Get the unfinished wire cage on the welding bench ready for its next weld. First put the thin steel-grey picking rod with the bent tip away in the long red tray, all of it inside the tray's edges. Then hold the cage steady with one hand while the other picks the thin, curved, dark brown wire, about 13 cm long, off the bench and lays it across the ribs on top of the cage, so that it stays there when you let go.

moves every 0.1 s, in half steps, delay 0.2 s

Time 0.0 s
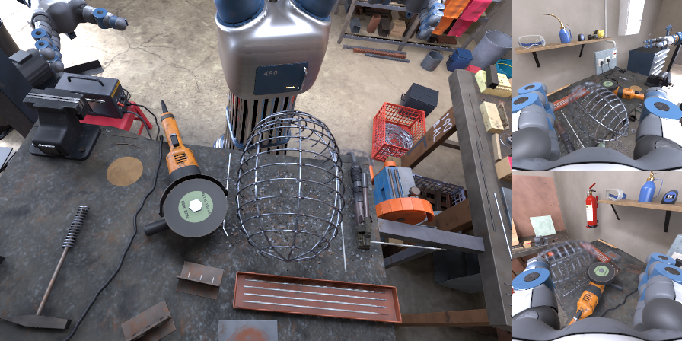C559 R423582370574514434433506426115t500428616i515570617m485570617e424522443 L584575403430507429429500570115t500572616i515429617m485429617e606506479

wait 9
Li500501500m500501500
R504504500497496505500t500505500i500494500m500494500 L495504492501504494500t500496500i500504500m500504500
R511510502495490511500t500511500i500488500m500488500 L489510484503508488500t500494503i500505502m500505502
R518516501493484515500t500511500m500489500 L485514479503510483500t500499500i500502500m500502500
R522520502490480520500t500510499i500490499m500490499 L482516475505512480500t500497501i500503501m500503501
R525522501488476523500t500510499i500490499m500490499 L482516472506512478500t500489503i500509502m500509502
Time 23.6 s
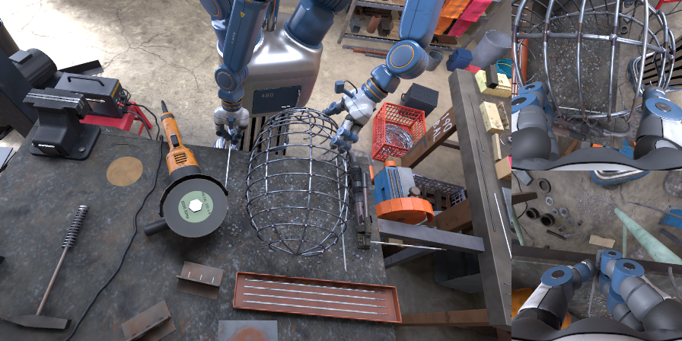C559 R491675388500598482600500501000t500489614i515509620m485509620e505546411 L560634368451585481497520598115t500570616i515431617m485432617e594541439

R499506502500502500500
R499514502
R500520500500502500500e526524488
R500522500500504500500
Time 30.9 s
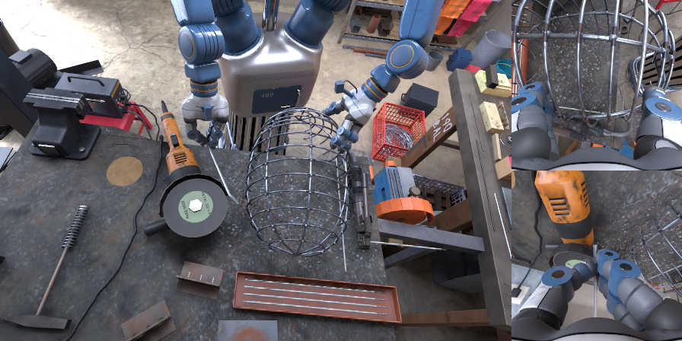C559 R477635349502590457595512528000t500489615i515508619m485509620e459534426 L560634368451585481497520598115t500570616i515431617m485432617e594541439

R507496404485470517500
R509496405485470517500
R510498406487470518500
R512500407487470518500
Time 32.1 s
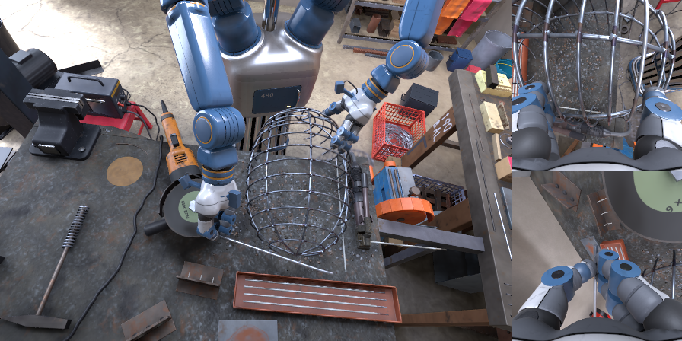C559 R489638293496579439545555570000t500488615i516508619m485509620e470565392 L560634368451585481497520598115t500570616i515431617m485432617e594541439

R541524448495478523500
R535530458496480519500
R529536468497484512500
R527542479499486506500
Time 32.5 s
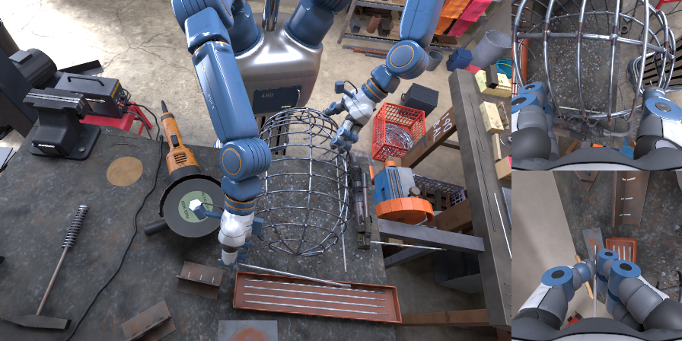C559 R498643281492577437521563575000t500488615i516507619m485509620e480581385 L560635368451585481497520598115t500570616i515431617m485432617e594541439

R523544486498488503500
R521546489497490501500
R519546493498492499500
R515540495500492500500
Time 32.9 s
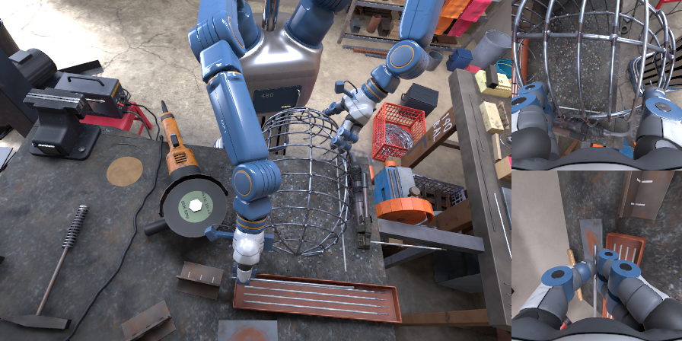C559 R503653276495576436510565576000t500488615i516507619m485509620e485593383 L560635368451585481497520598115t500570616i515431617m485432617e594541439

R512532496500494500500
R507518497
R503504499498498499500
hold
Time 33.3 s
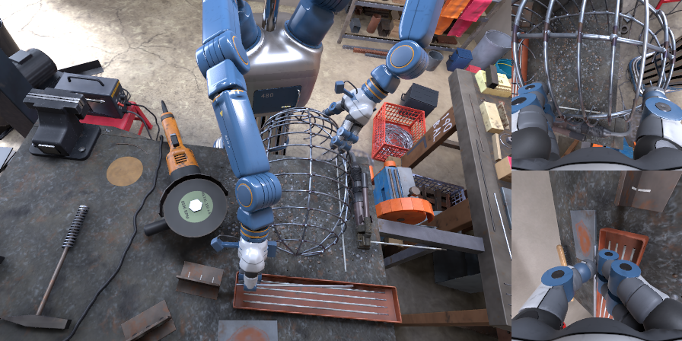C559 R506662275498576435507565576000t500488615i516507619m485509620e487601382 L560635368451585481497520598115t500570616i515431617m485432617e594541439

hold
hold
hold
R502510501498502499500
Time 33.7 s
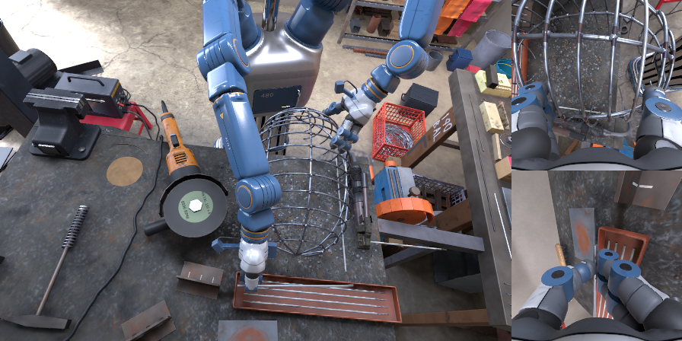C559 R506662275498576435506565576000t500488615i516507619m485509620e487600382 L560635368451585481497520598115t500570616i515431617m485432617e594541439

R503520499
R505526499498502499500
R504524498497504498500
R504524498
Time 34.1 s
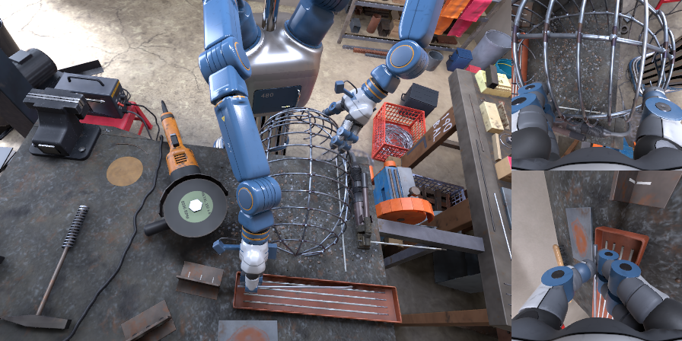C559 R507666275498575434508566575000t500488615i516507619m485509620e488604382 L560635368451585481497520598115t500570616i515431617m485432617e594541439

R503520499498502499500
R500512500
R500502500
hold
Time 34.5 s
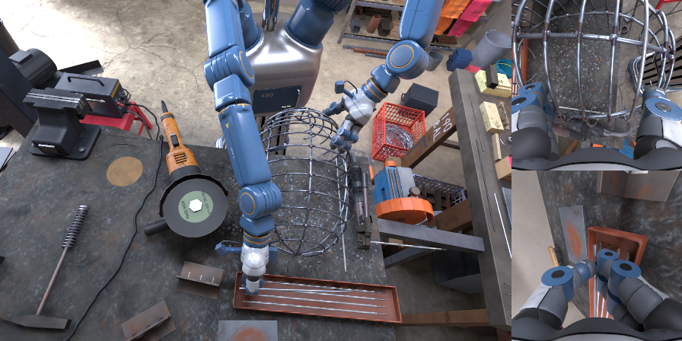C559 R508670274497574433509567574000t500488615i516507619m485509620e490608383 L560635368451585481497520598115t500570616i515431617m485432617e594541439

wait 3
Rt500515490i499484490m499481488
Rt500511493i499488493m499485491
Rt500507496i499492496m499489494
Rt500506497i499495498m499490495
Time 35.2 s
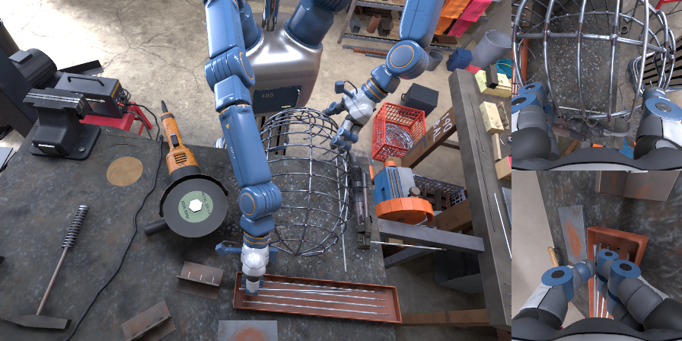C559 R508670274497574433509567574000t500488615i515507619m485509620e490609383 L560635368451585481497520598115t500570616i515431617m485432617e594541439

Rt500504498i499497498m499490495
Ri499497499m499491496
Rt500504498i499498499m499493496
Rt500504498m499495497
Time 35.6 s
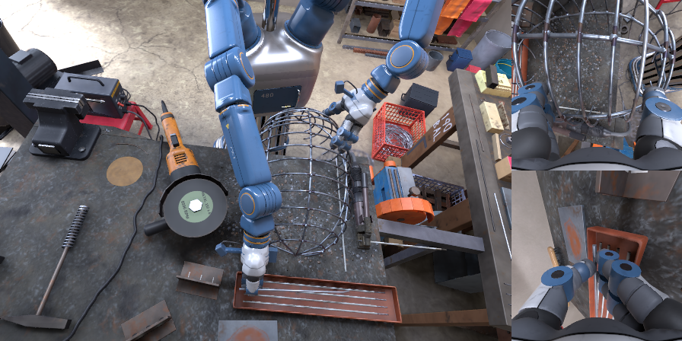C559 R508670274497574433509567574000t500486616i515508619m484509620e490609383 L560635368451585481497520598115t500570616i515431617m485432617e594541439

Rt500503499i500499500m500496499
Rt500501499m500498499
Rt500499500i500501501m500499500
Ri500501500m500501497
